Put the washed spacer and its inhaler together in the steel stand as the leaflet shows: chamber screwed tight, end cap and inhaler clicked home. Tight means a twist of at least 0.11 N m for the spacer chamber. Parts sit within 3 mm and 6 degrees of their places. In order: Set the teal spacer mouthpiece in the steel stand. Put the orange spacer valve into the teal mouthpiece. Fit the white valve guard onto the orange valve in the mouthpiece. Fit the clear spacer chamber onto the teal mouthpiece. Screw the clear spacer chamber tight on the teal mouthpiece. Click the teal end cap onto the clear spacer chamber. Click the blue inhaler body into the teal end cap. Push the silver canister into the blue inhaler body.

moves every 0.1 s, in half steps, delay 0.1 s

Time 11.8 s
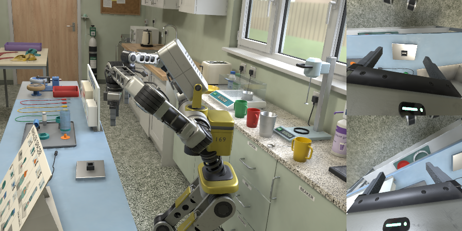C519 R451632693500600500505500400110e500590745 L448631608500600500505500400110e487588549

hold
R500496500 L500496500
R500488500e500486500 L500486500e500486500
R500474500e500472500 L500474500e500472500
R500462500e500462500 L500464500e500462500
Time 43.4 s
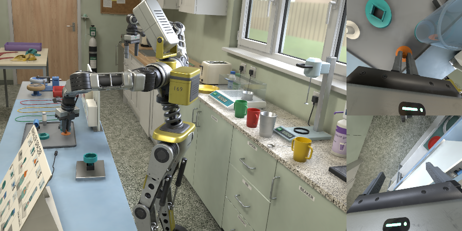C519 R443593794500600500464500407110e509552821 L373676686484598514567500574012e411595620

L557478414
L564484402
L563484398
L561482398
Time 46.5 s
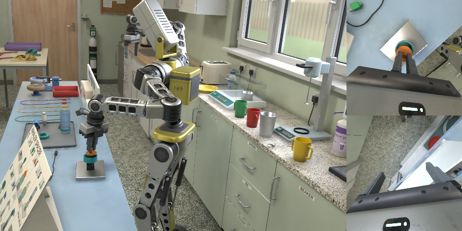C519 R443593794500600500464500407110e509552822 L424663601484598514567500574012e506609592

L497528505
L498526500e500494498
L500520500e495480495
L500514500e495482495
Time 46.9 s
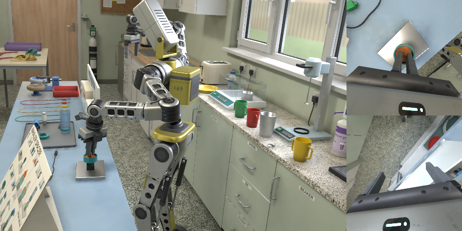C519 R443593794500600500464500407110e509552822 L423668602484598514567500574012e504610591

L500508500
hold
hold
L500498500498500500510
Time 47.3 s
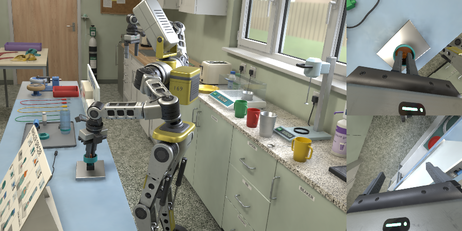C519 R443593794500600500464500407110e509552822 L424670602484598514567500574012e504608591

L500500500498500500508
hold
hold
L500498500
L500490500
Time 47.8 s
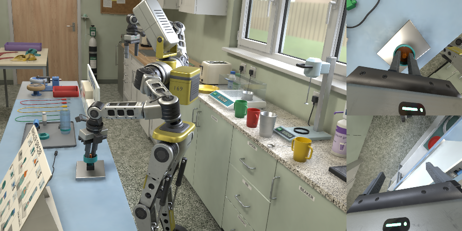C519 R443593794500600500464500407110e509552822 L424670602484598513567501574020e504607591

L500480500
L497466503
L492456508500500500522
L476460518500502498500e468494487
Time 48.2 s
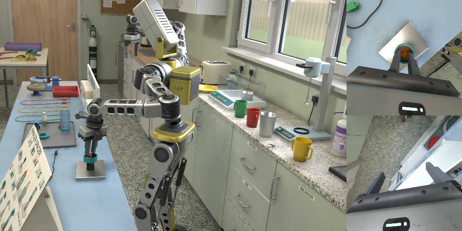C519 R443593794500600500464500407110e509552822 L423665602484598513567501575020e504606590

L455472534499502496500e443500479
L434490549497500497500e411492475
L418506561495498495500e387486475
L412514567495500495500e372484482
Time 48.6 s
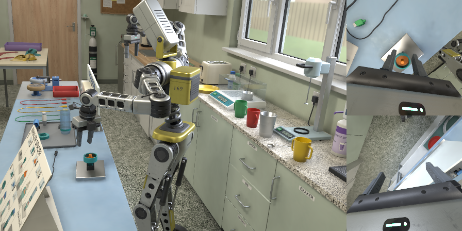C519 R443593794500600500464500407110e509552822 L416659607485598513567500574042e492604586

L408516568497500495500e365482496
L408516568497500495500e365482511
L408514568495500497500
L408516570495500497500
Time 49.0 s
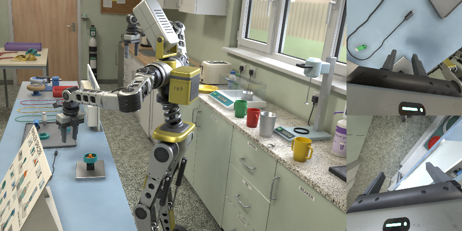C519 R443593794500600500464500407110e509552822 L396662622490599509567500574042e462601585

L408516570495500495500
L408516570495500495500
L408516570495500497500
L408514570497502497500
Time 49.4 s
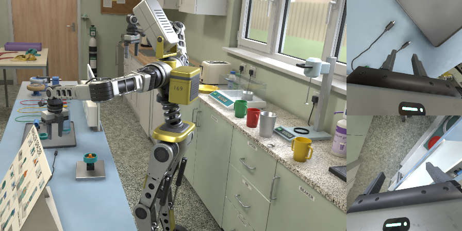C519 R443593794500600500464500407110e509552822 L373666639495600505567500575042e434596596

L410514570497502497500
L414514567495500497500e420500602
L418512561495500497500
L432508550498500499500
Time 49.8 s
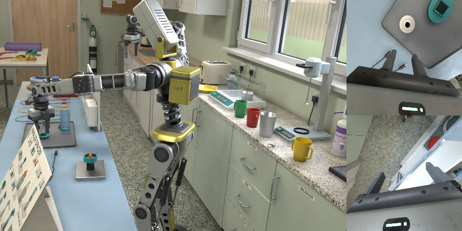C519 R443593794500600500464500407110e509552822 L353670654498600501567500574042e413595616

L451508535498500499500
L470504520
L486502510
hold
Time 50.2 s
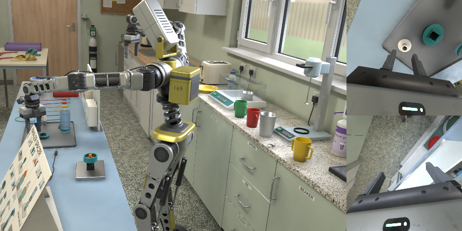C519 R443593794500600500464500407110e509552822 L341671662500600499567500575042e405598633

L498500500
hold
hold
hold
L501508498
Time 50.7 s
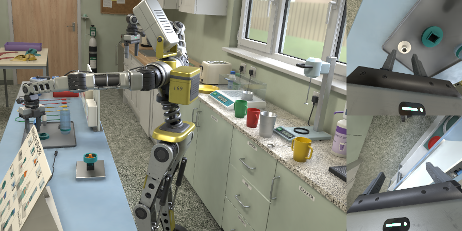C519 R443593794500600500464500407110e509552822 L341671663500600500567501574042e404598634

L501516498
L502526500
L502534500
L502536500
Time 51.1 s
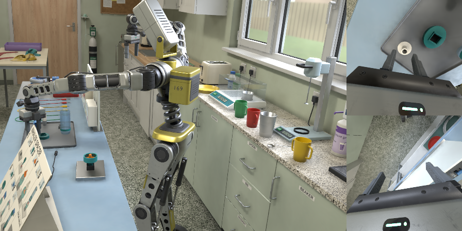C519 R443593794500600500464500407110e509552822 L341676663500600500567501574042e404600634

L502534500
L500524500
L500514500
L500506500
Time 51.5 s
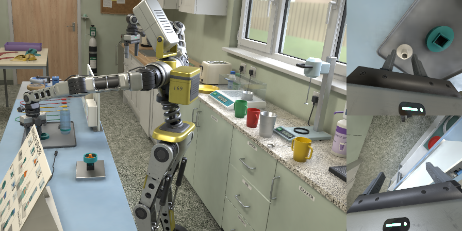C519 R443593794500600500464500407110e509552822 L341682663500600500567501574042e404603635

hold
hold
L500500500501500498475
hold
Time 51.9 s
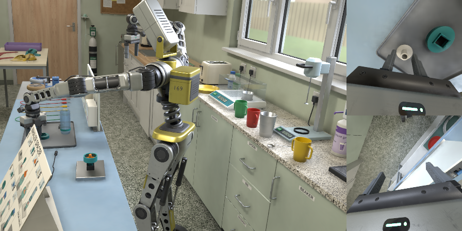C519 R443593794500600500464500407110e509552822 L341683663500600500567500574037e404604636

L500500500500500500500
hold
hold
L500500500500500500496
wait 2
L500492500
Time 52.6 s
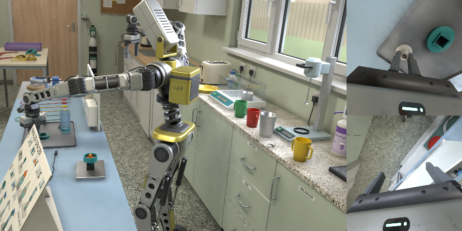C519 R443593794500600500464500407110e509552822 L341683663500600500567500574020e404604636

L502482500
L505470497
L512460489
L531456474
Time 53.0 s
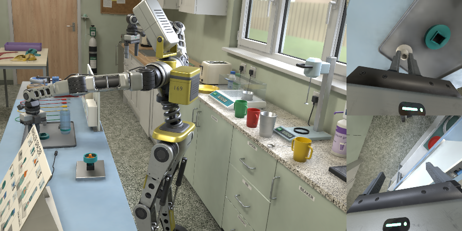C519 R443593794500600500464500407110e509552822 L342678662500600500567500574020e404602634

L549458457
L566466442
L578474433
L586476431
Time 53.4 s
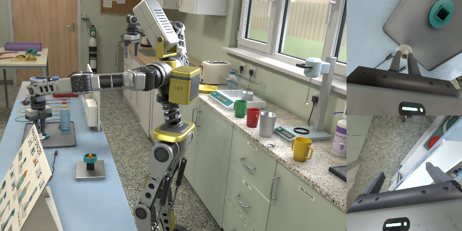C519 R443593794500600500464500407110e509552822 L354669652500600500567500574020e412596618

L588476431
L586474431
L586474431
L586474431
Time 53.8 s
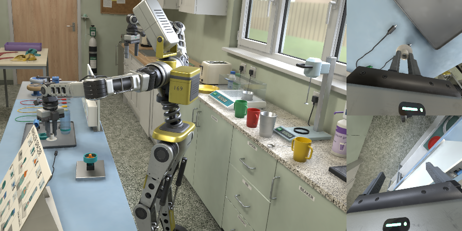C519 R443593794500600500464500407110e509552822 L373664636499600500567500574020e430595599

L588474431
L586474433e607524459
L586476433e608534469
L587480435
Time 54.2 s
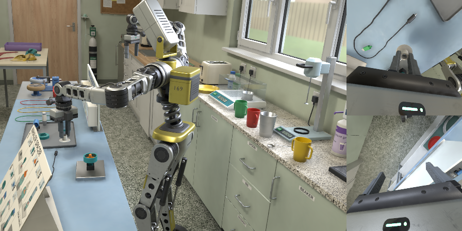C519 R443593794500600500464500407110e509552822 L393658622499600500567500575020e453599587

L587482435
L587488435e609524498
L586494438e605522507
L581504443e600520514
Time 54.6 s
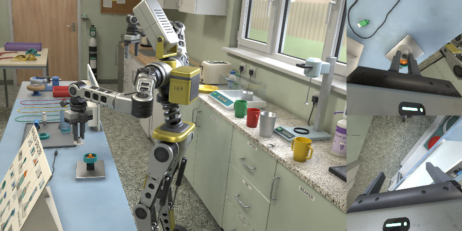C519 R443593794500600500464500407110e509552822 L413654608500600500567500574020e478605584

L572512449
L554516462
L536518472
L521514485
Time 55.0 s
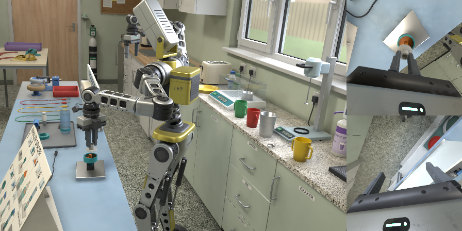C519 R443593794500600500464500407110e509552822 L427657598500600500567500574020e497608588

L511508493
hold
hold
hold
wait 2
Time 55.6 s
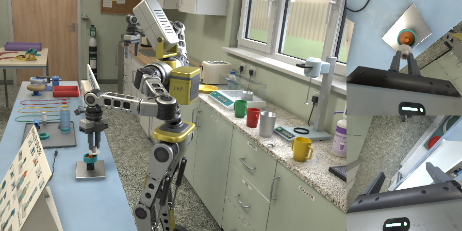C519 R443593794500600500464500407110e509552822 L429659596500600500567500574020e501608589

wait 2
L493502504
L486504512e484508496
L480508519
L477512522
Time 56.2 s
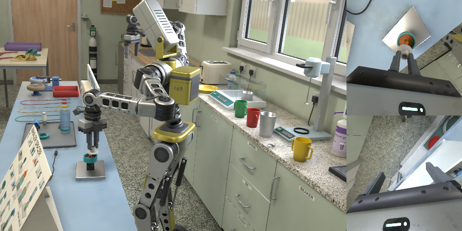C519 R443593794500600500464500407110e509552822 L427659598500600500567500574020e499608589

L483518516500500502500
L492526510
L497528505
L498528500
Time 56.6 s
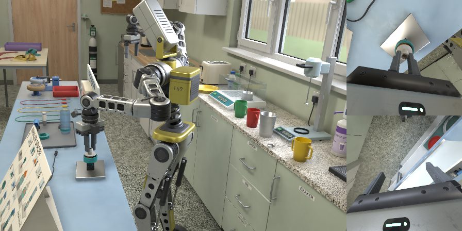C519 R443593794500600500464500407110e509552821 L424664601500600500567500574020e495608588

L500522500e499510502
L500514500e499510502
L500508500e500500500
Le500498500
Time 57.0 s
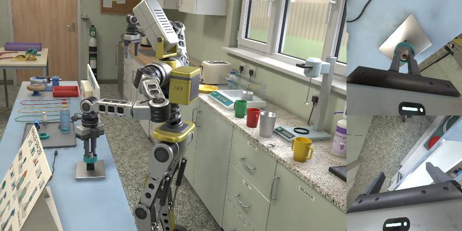C519 R443593794500600500464500407110e509552822 L424668601499600500567500574020e495610588

hold
hold
L500500500500500500510
hold
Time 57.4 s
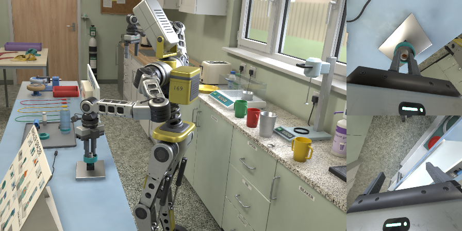C519 R443593794500600500464500407110e509552822 L424668601499600500567500574020e495609588

hold
hold
L500498500
L500490500
L500480500
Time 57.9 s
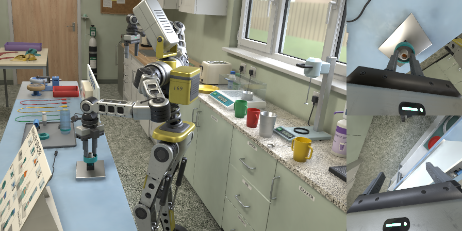C519 R443593794500600500464500407110e509552822 L424668601499600500567500574030e495609588

L499466504
L495454512500500500540
L485456532500496500540e476502494
L477464557500492500529
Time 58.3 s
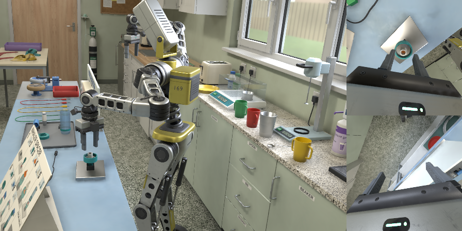C519 R443593794500600500464500407110e509552822 L423660603499600500566500575062e494608587

L465478583500488498500
L455490602500486498500
L451492611500484500500
L452492613500484502500
